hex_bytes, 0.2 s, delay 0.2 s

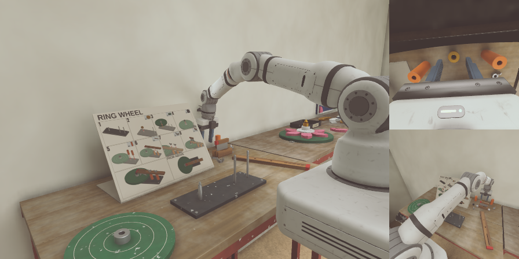R 48 314 1213, -9 99 10, 75 0 66, 52. Base. Camera 370, -1 20 98, 100 3 0

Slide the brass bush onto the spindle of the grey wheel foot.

7F97F2884808817801877800800800
